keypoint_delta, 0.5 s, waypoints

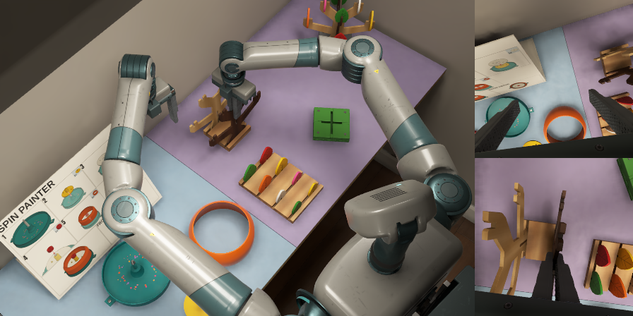R -46 1492 1057, 0 100 0, 77 0 -64, 5. L -259 1328 883, 0 100 0, 75 0 67, 128. Camera 1636, -2 86 51, 100 3 0

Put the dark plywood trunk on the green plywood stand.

R508448502503500495495499502 L500500501500500500500500500
